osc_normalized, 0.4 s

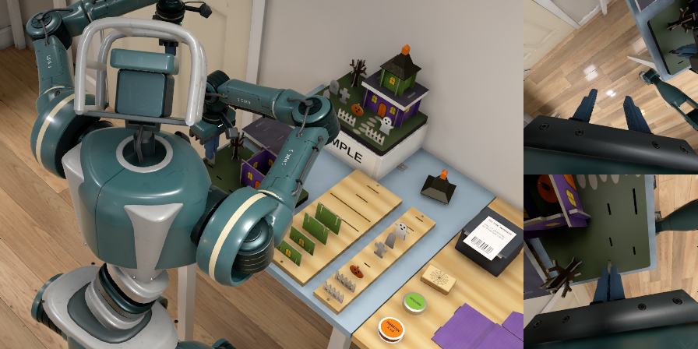R 388 112 54, 0 0 -100, -99 15 0, 2. L 470 314 198, 0 -1 -100, -82 -57 1, 48. Base. Camera -681 -666 1320, 61 36 -71, 58 -81 9

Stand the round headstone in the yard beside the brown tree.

[0.009, -0.005, -0.020, 0.000, 0.000, 0.000, 1.00, 0.000, 0.000, 0.000, 0.000, 0.000, 0.000, 0.13, 0.000, 0.000, 0.000]
